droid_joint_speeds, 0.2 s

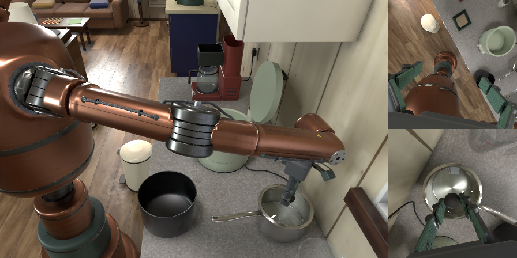R joints 49 87 -74 46 -66 72 -129, 458 -759 148, 0 0 -100, -100 -9 0, 39. L joints 141 40 -104 71 -36 97 -126, 430 -38 626, 0 0 -100, 0 -100 0, 138. Torso joints 577. Camera -162 -891 847, 59 52 -62, 67 -74 2

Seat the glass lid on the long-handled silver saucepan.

[0.00, -0.01, 0.00, -0.01, 0.00, 0.00, 0.00, 0.59, 0.00, 0.00, 0.00, 0.00, 0.00, 0.00, 0.00, 0.00, 0.000]
